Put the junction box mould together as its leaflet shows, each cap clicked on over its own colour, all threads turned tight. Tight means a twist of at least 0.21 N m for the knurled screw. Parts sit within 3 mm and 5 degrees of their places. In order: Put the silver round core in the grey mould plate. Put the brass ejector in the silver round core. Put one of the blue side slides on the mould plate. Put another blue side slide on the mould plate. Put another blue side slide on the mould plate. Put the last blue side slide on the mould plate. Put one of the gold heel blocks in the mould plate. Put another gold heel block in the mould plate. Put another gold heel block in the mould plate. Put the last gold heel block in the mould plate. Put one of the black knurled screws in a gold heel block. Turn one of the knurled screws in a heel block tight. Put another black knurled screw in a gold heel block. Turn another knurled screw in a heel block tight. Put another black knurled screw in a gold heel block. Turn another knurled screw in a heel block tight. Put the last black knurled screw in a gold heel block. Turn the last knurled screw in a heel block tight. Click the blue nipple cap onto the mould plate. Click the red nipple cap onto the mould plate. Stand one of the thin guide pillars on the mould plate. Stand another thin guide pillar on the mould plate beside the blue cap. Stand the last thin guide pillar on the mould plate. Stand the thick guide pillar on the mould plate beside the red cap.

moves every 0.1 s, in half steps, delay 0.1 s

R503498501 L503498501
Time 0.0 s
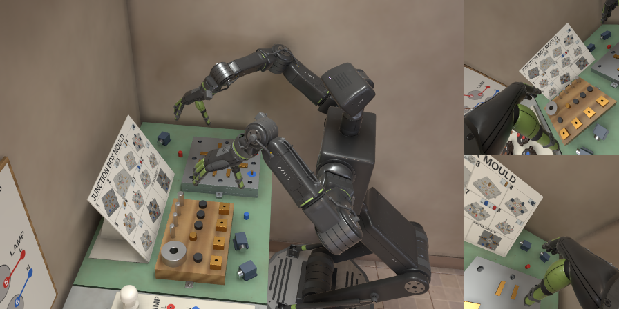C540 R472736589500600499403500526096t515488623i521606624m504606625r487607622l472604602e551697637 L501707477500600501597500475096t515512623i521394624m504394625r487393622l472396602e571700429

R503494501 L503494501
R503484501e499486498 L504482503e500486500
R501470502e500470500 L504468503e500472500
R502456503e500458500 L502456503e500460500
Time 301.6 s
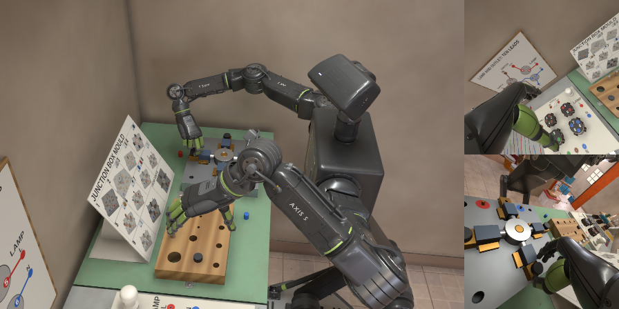C540 R474768587500600499568499427035t515521624i523572626m506572625r490541566l478539559e524703603 L493673407500600501600500491096t515512623i521394624m504394625r487393622l472396602e571666371

R503496501503392501500
R501496502503392501500e471476461 Le500502500
R502498503503392501500
R502498503503392501500e493464488
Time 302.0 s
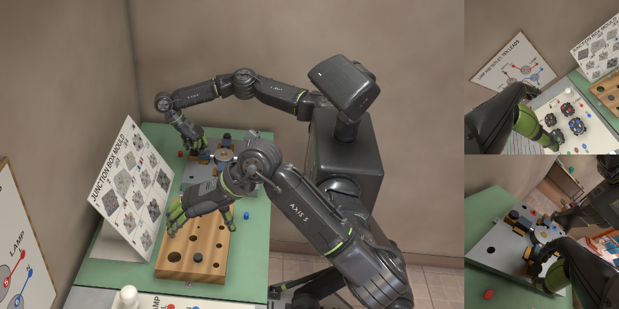C540 R474767587500600499600500498035t515521624i523571626m506572625r490540566l478539559e518699596 L493673407500600501600500491096t515512623i521394624m504394625r487393622l472396602e571666371

R502498503503394501500
R502498503503394501500
R504500503502394499500
R504500503500394500500
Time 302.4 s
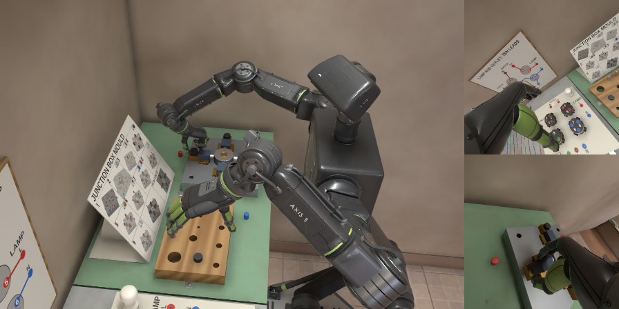C540 R474767587500600500571500571035t515521624i523571626m506572625r490540566l478539559e520692598 L493673407500600501600500491096t515512623i521394624m504394625r487393622l472396602e571666371

R504498503500394500500
R502498503500394500500
R501498502500394500500
R503500501500394500500e559498556
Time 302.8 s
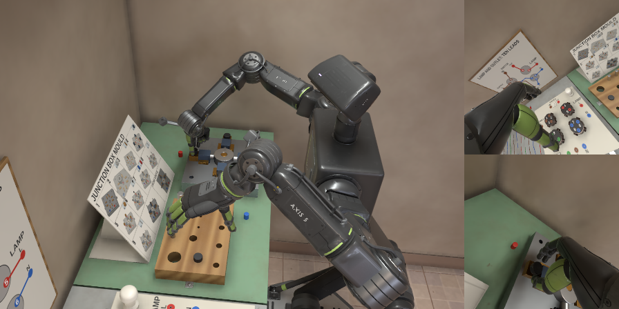C540 R474767587500600500499500600035t515521624i523571626m506572625r490540566l478539559e529687607 L493673407500600501600500491096t515512623i521394624m504394625r487393622l472396602e571666371

R503500501500394500500e574518566
R504498503498394501500
R502500503498394501500
R501498502498392501500e591528552
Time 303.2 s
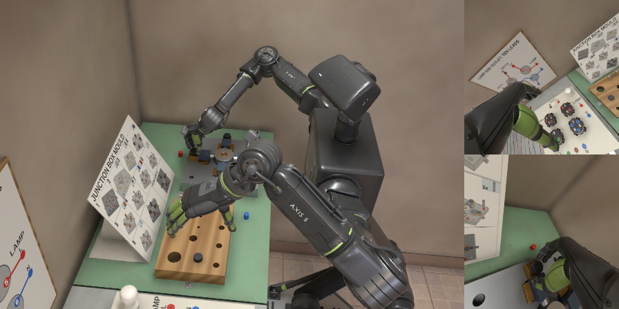C540 R474767587500600500427501569035t515521624i523571626m506572625r490540566l478539559e546690620 L493673407500600501600500491096t515512623i521394624m504394625r487393622l472396602e571666371

R501498502498396501500
R502498503499410503500
R499496503499430503500
R499498503498462501500
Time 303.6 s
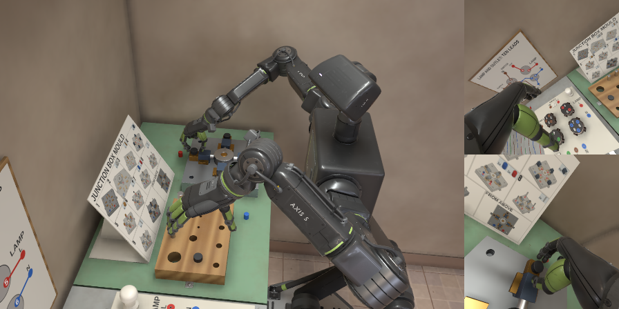C540 R474767587500600500401500510035t515521624i523571626m506572625r490540566l478539559e558694626 L493673407500600501600500491096t515512623i521394624m504394625r487393622l472396602e571666371

R499498503498488501500
hold
hold
hold
